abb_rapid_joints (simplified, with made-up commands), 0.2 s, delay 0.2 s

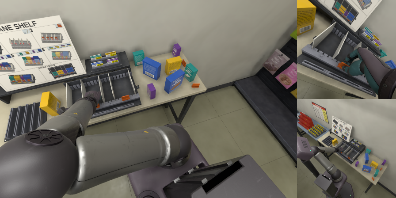R joints -85 44 -54 122 6 3 54, 452 210 38, 8 1 -100, 97 -21 8, 0, tips 16 39 124, 24 53 125, 6 54 124, -10 43 56, -22 42 51. Torso joints 704. Base. Camera 0 123 694, 45 -24 -86, -47 -88 0
MoveAbsJ [-84.8,44.4,-54.2,121.9,6.2,3.5,54.4], v10, fine, tool0;
g_MoveTo 0.0;
Set_thumb [15.6,39.1,124.3];
Set_index [24.3,52.8,125.5];
Set_middle [6.1,53.5,123.8];
Set_ring [-10.0,43.3,55.8];
Set_little [-21.9,41.8,50.9];
Set_torso [703.9];
Set_base [0.0,0.0,0.0];

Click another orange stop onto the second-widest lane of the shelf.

MoveAbsJ [-83.4,46.4,-52.4,121.7,6.9,1.9,54.9], v40, fine, tool0;
Set_thumb [17.3,60.4,115.1];
Set_index [21.2,42.0,120.8];
Set_middle [5.5,45.4,120.6];
Set_ring [-10.1,43.6,55.5];
Set_little [-21.5,41.8,51.0];
Set_base [0.0,0.2,0.0];
